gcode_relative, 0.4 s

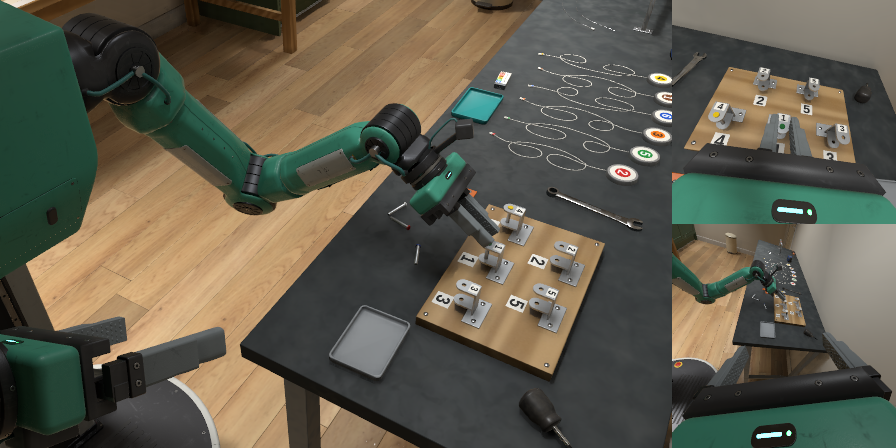R 532 -45 342, 7 90 -43, 90 13 42, 110. L 568 505 84, 80 12 -59, 15 -99 0, 16. Camera 834 -210 732, -46 60 -65, 79 61 0

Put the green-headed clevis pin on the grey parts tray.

T2 G91 G1 X3.7 Y0.2 Z-5.7
